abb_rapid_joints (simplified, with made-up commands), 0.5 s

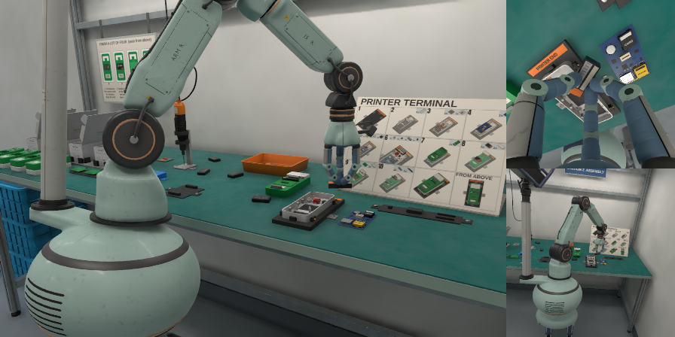R joints 41 20 106 10 47 108, 339 -308 886, 0 0 -100, -91 -42 0, 7, tips 0 -21 147, 6 4 146, -6 4 146. Torso joints 191. Base. Camera -577 -651 1172, 81 54 -25, 55 -84 -4
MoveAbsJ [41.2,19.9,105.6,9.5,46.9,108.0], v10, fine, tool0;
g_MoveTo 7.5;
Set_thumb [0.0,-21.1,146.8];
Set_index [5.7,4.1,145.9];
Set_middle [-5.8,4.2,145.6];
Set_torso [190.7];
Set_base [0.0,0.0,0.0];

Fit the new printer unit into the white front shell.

MoveAbsJ [34.6,17.5,112.9,9.5,41.1,139.0], v150, fine, tool0;
g_MoveTo 0.0;
Set_thumb [0.0,-10.6,142.4];
Set_index [-4.9,-3.3,138.7];
Set_middle [4.6,-2.0,138.7];
Set_base [-0.1,0.0,0.0];
